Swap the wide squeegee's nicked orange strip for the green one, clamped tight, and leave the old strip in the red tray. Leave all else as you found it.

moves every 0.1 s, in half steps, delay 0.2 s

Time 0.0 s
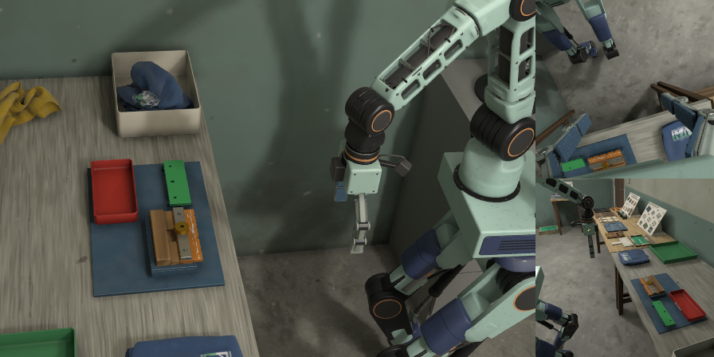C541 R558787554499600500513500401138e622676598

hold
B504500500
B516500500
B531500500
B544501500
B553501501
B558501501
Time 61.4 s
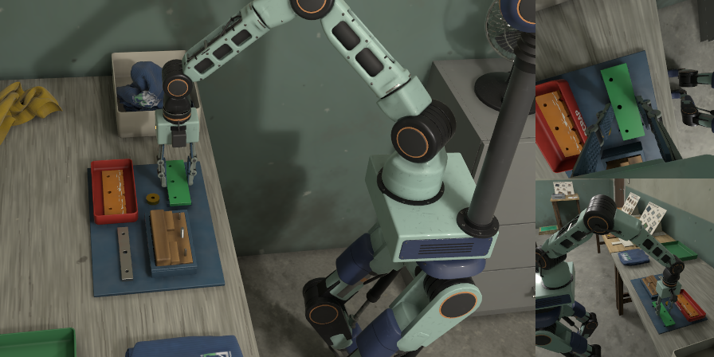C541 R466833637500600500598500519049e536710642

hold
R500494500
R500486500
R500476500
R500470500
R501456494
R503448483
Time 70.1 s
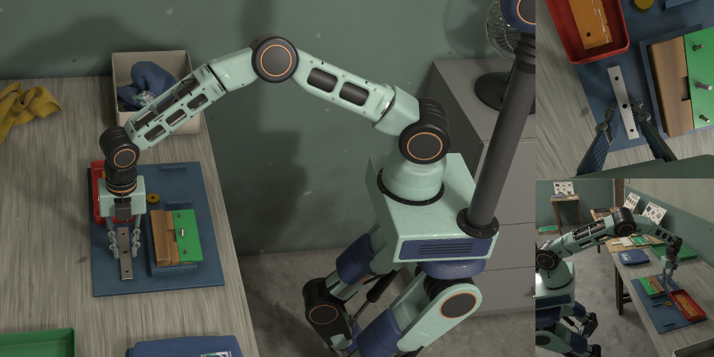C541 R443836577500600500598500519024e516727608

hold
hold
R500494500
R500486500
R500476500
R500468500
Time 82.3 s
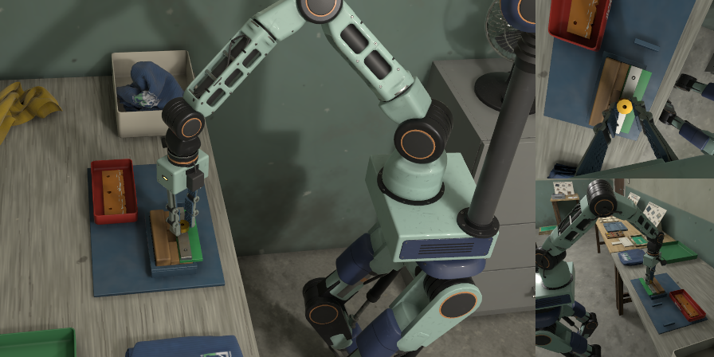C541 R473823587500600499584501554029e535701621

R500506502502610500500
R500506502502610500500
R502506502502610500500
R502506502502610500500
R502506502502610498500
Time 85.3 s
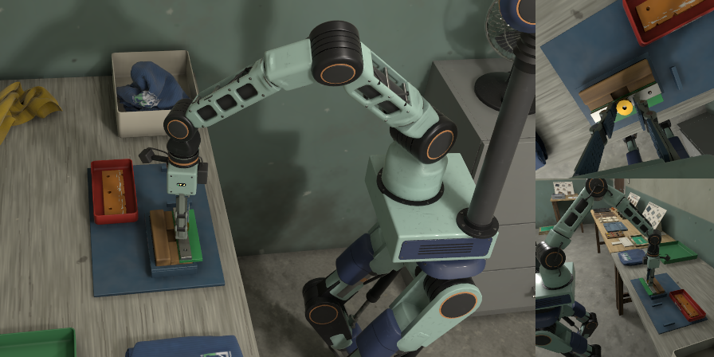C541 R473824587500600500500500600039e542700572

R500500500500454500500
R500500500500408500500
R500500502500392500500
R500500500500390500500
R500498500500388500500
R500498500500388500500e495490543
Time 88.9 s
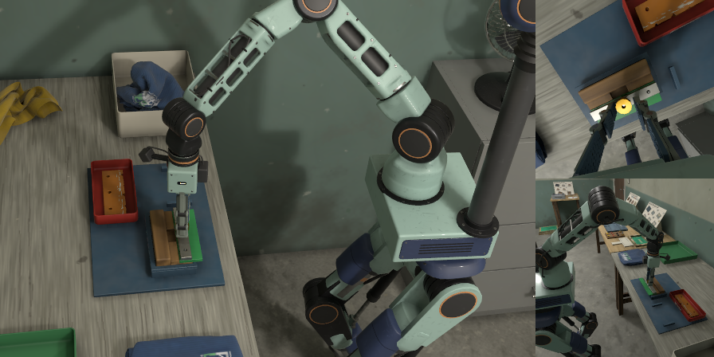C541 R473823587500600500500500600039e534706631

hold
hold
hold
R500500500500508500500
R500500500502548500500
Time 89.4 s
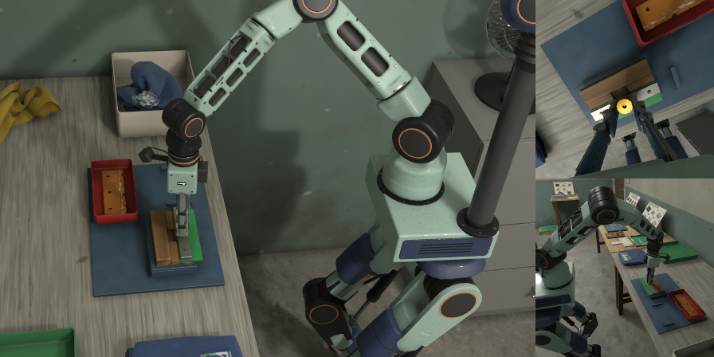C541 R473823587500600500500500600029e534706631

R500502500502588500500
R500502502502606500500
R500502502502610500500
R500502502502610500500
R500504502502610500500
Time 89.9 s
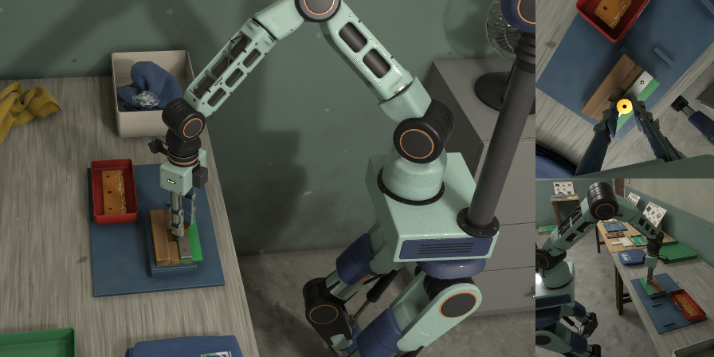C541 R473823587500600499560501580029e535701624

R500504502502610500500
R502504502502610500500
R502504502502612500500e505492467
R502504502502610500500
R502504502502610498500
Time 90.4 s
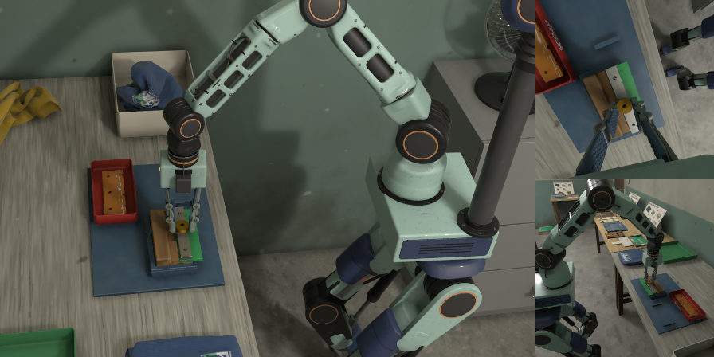C541 R473823587499600499599500488029e537698614

R502504502502612498500
R502504502502610498500
R504504501502608498500
R504504501502610498500
R504504499502612498500
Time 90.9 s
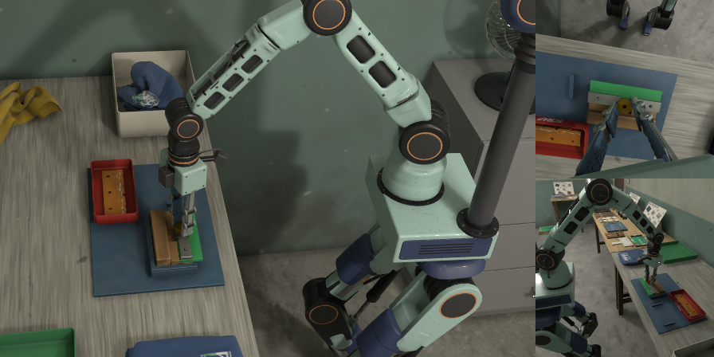C541 R473823587499600499531500405029e538696605

R504504499502610498500
R504504499502610498500
R504504499502610498500
R504504497500610498500
R504504497500610498500
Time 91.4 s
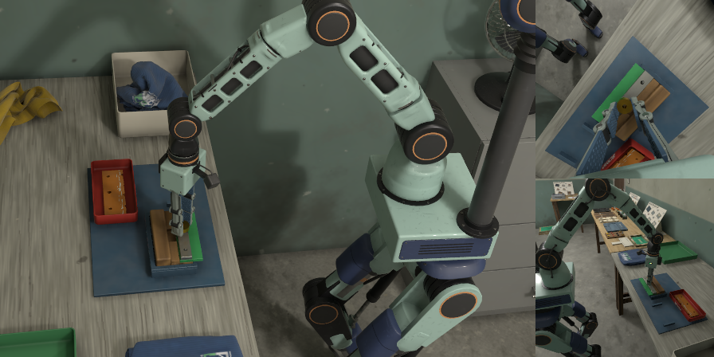C541 R473823587499600500441499419029e539695595

R502504498500608498500
R502504498500610498500
R502504498500610498500
R501504496500610498500
R501504496500610498500e501508469
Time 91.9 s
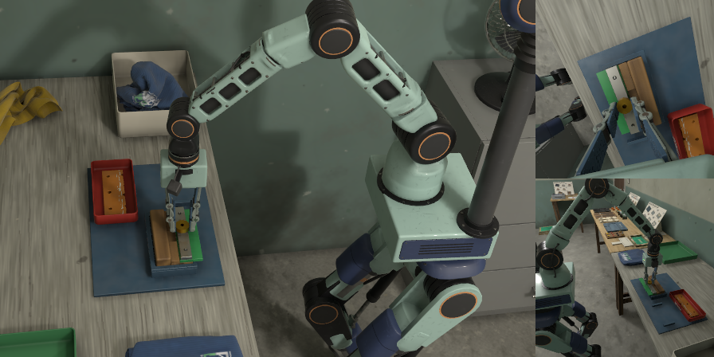C541 R473824587499600500401499510029e541696585

R500504498500610498500
R500504498500610498500
R500504498500610498500
R500504498500604498500
R500504498500568498500
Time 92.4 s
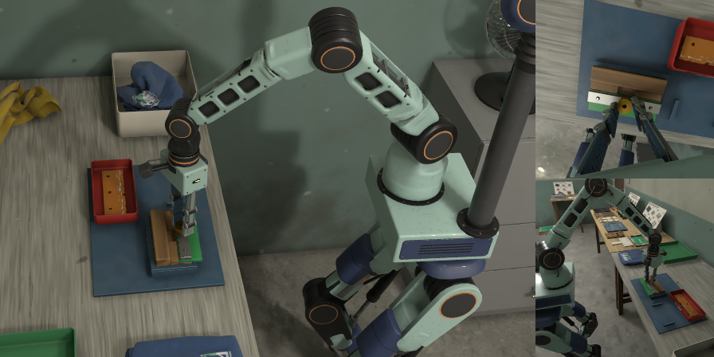C541 R473824587499600500458500591029e542699576

R500504500500532500510
R498504500500510500500
hold
hold
hold
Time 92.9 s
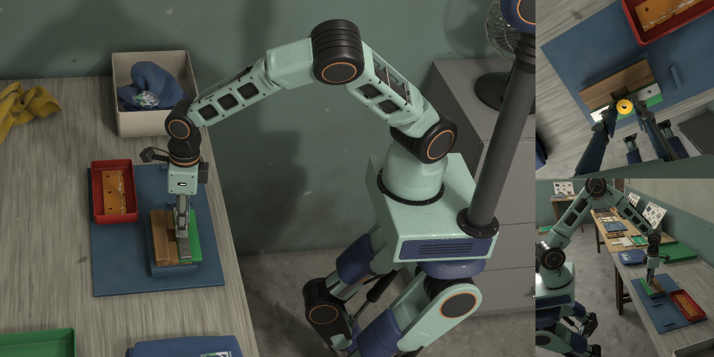C541 R473824587499600500501500600039e542700573

hold
hold
R502500500500454500500
R502500500500408500500
R500498500500390500500
R500500500500388500500
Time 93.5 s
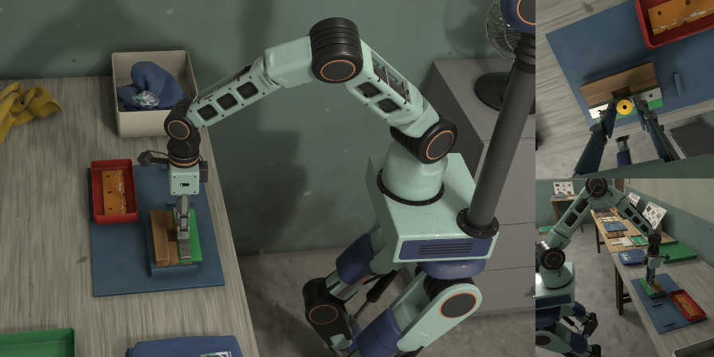C541 R473824587500600500467500595039e541699576

R500500500500388500500
R500500500500388498500
R500498500500388498500
R500500500498390500500
R500500500498390500500
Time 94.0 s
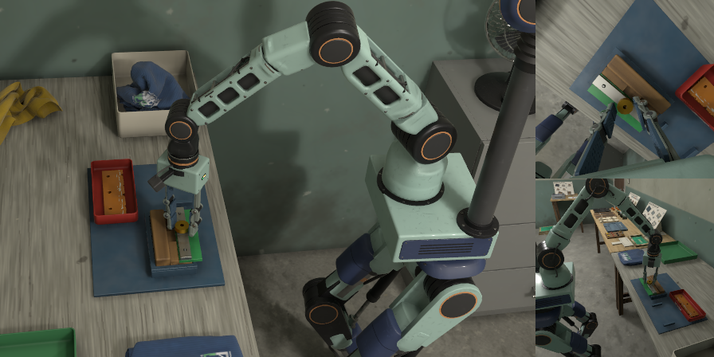C541 R473824587500600501402500518039e540697585

R500500500500390500500
R500500500500390500500
R502500500498390500500e495498543
R500500500498388498500
R500498502500388498500
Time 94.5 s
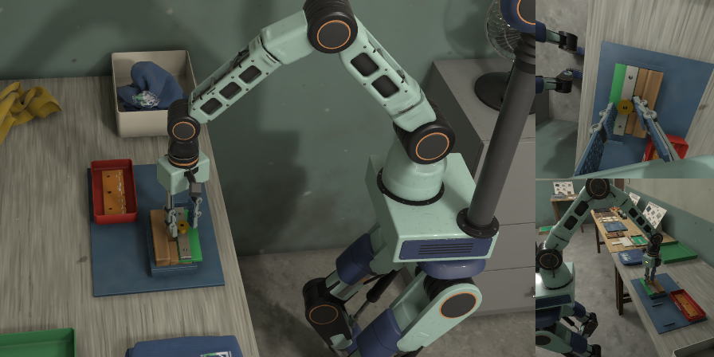C541 R473824587500600500443500418039e539695595

R500500500500390500500
R500500500498390500500
R500500500500390500500
R500500500500390500500
R502500500500390498500
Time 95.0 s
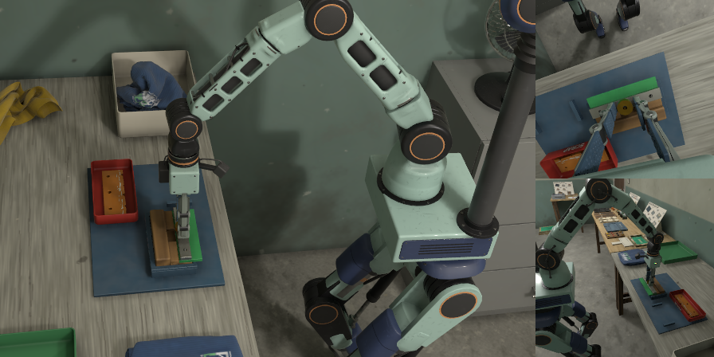C541 R473824587500600500533500406039e538696604

R500500502500390498500
R500500500498388500500
R500500500498390500500
R500500500500390500500
R500502498500390498500e491516542
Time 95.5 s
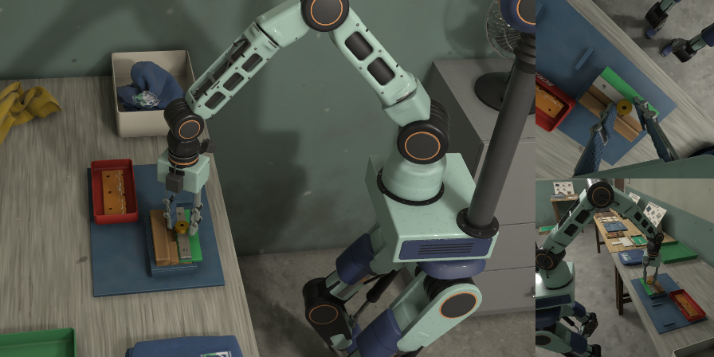C541 R473823587500600500598500482039e537698614

R500500500500390498500
R500500502498390500500
R500500500498390500500
R500500500500390500500
R500500500500390500500
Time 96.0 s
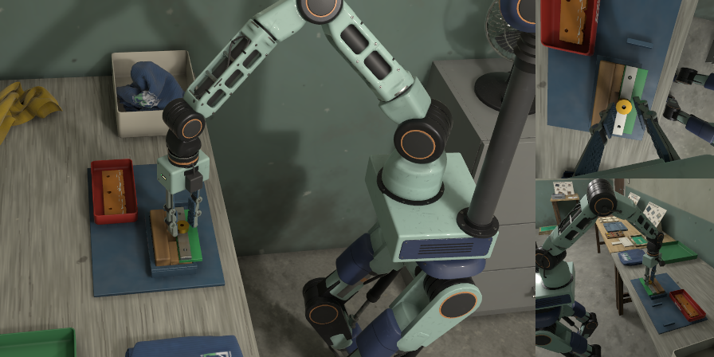C541 R473823587500600500557500582039e535702624

R502500500500398498500
R500500500500436498500
R498502498500478500500
R500500500
R502500500500500500481
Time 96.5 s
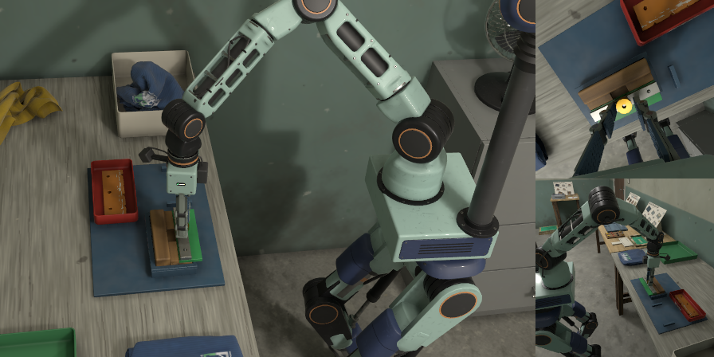C541 R473823587500600500500500600039e533706630

hold
R500500500
hold
hold
hold
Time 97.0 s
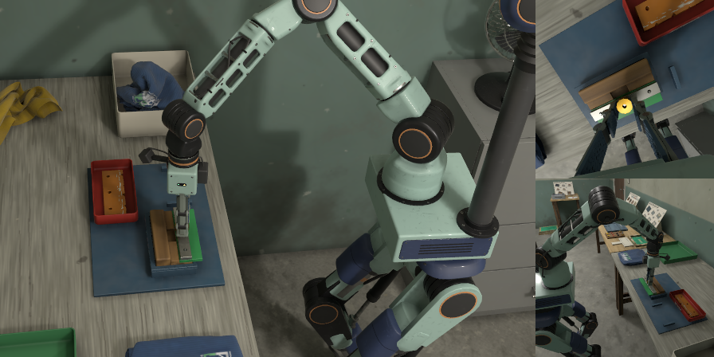C541 R473823587500600500500500600029e534706630

R500500500500508500500
R500500500500546500500
R500502500500588500500
R500502500500608502500
R500502502500610502500
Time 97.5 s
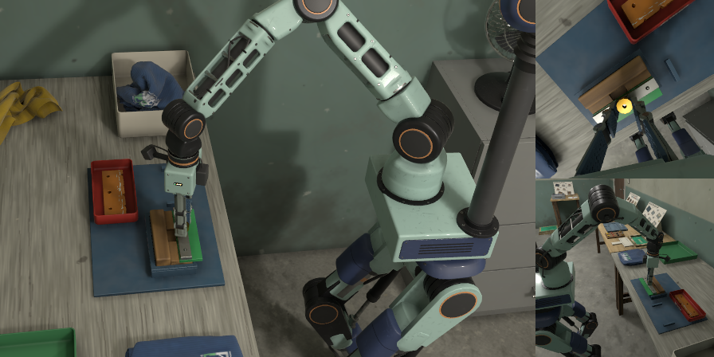C541 R473823587500600500533500594029e534704627

R500502502500610500500
R500504502502610500500e503488469
R500504502502610500500
R501504504502610500500
R501504504502610500500
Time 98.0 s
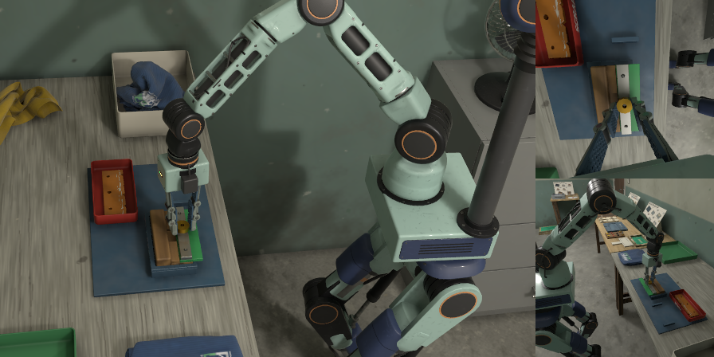C541 R473823586500600499598500519029e536699618

R503504504502610500500
R503504504504610499500
R503504504504610499500
R505504503502610500500
R504504501502610500500
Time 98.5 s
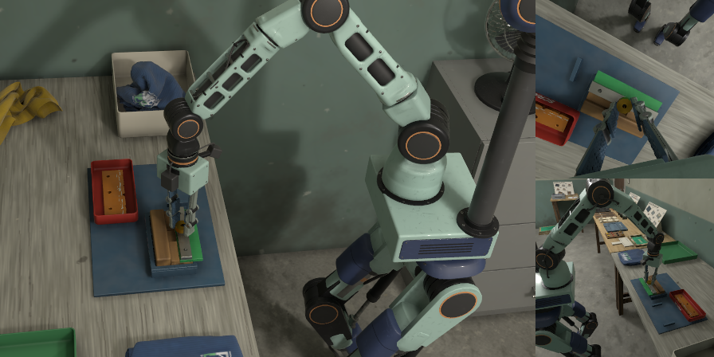C541 R473824587500600499566500425029e537697608

R504504501502610498500
R504504501502608498500
R504504499502610498500
R504504499502610498500
R504504497502610498500
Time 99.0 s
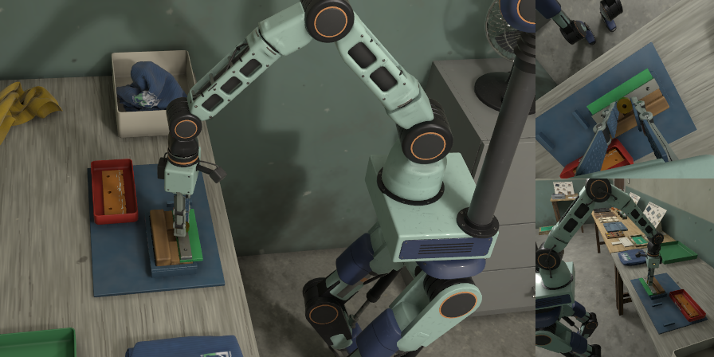C541 R473824587499600499469499405029e539695599

R504504497502608498500
R504504497502612498500
R504504497502610498500
R502504498502610498500
R502504498500610498500e501508469
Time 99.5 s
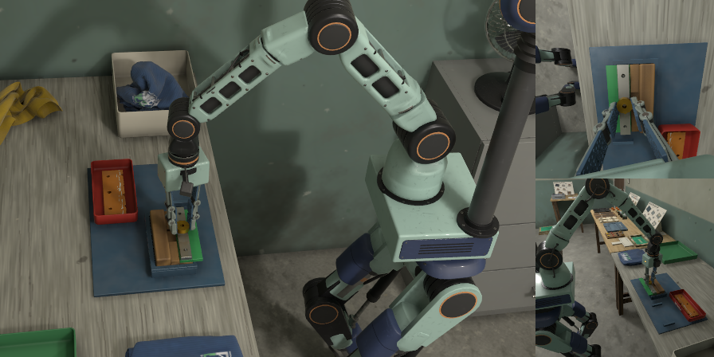C541 R473824587499600500402499478029e540696589

R502504498500610498500
R502504498500610498500
R500504498500610498500
R500504498500610498500
R498504498500608498500
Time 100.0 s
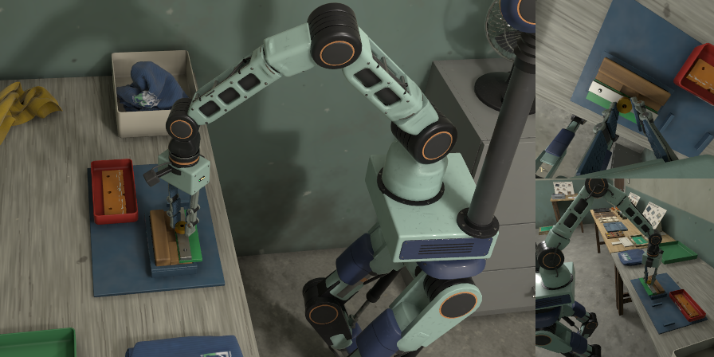C541 R474824587499600500432500574029e541697580

R498504498500602498500
R498504500500570500500
R498504500500532500510
R498504500500510500500
R500502500
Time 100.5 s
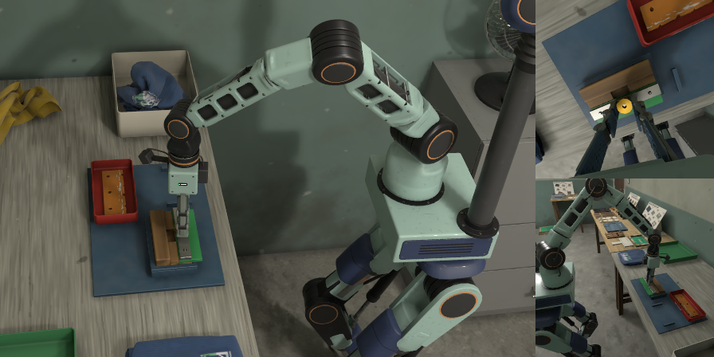C541 R473824587500600500499500600031e541700572

hold
hold
hold
R500500500500454500500
R500500500500408500500
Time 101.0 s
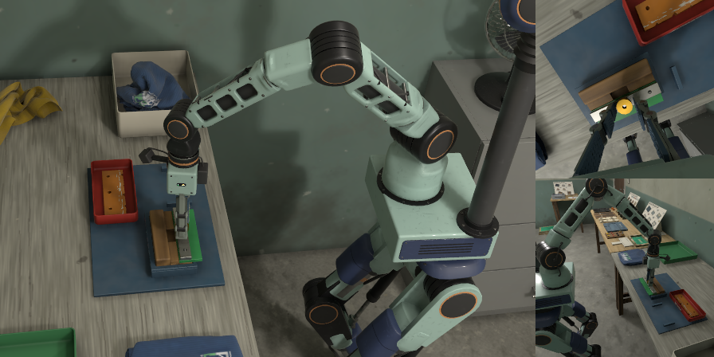C541 R473824587500600500500500600039e542700572

R500500502500390500500
R500500500500390500500
R500500500500388500500
R500500500500388500500
R502500500500390500500e495490543
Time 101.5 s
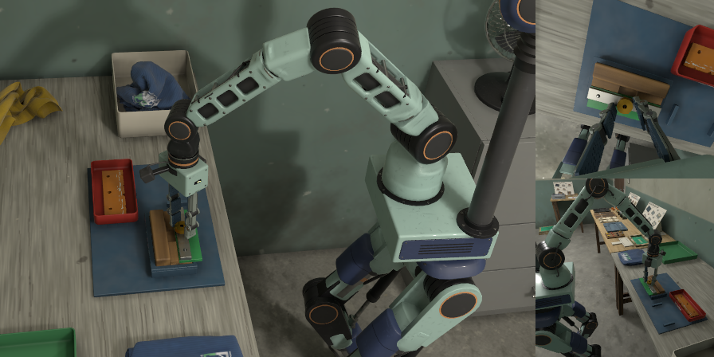C541 R473824587500600500418500557039e541697581

R500498500498390500500
R498498502498390498500
R500500500500388498500
R502502500500390500500
R502500500498390500500
